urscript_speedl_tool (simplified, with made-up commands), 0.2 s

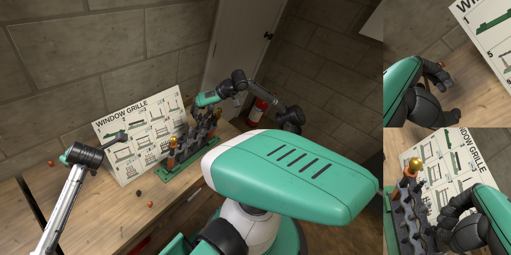R 118 564 607, -3 100 1, -100 -3 -3, 6, tips 16 34 124, 24 55 126, 6 55 125, -9 40 59, -19 37 57. L -244 601 359, 1 100 1, 71 1 -70, 35, tips 15 -22 124, 24 -72 125, 6 -72 125, -10 -40 66, -22 -39 59. Base. Camera 815, 11 71 69, 99 -15 0

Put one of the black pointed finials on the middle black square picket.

right: speedl(in_tool([0.002, -0.002, 0.019, -0.04, -0.02, 0.04]), a=5)
right: rq_move(255)
right: set_thumb([0.000, 0.000, 0.000])
right: set_index([0.000, 0.000, 0.000])
right: set_middle([0.000, 0.000, 0.000])
right: set_ring([0.000, 0.000, 0.000])
right: set_little([0.000, 0.000, 0.000])
left: speedl(in_tool([0.000, 0.000, 0.000, 0.00, 0.00, 0.00]), a=5)
left: rq_move(162)
left: set_thumb([0.000, 0.000, 0.000])
left: set_index([0.000, 0.000, 0.000])
left: set_middle([0.000, 0.000, 0.000])
left: set_ring([0.000, 0.000, 0.000])
left: set_little([0.000, 0.000, 0.000])
set_base([0.000, 0.000, 0.00])
